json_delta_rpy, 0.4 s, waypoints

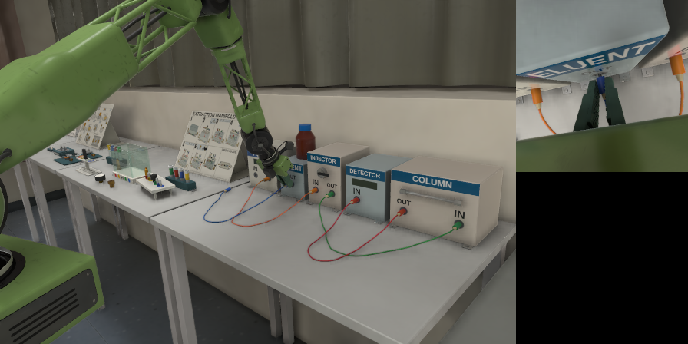R 1038 -41 49, 53 -18 -83, -32 -95 0, 12. Base. Camera -136 -573 489, 84 46 -28, 46 -88 -8

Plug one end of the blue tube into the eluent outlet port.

{"arm": {"position": {"x": 19.4, "y": -7.1, "z": 0.1}, "rotation": {"roll": -0.3, "pitch": -0.9, "yaw": 0.0}, "grip": 0.00}, "base": {"forward": 0.0, "left": 0.1, "turn_left": 0.0}}
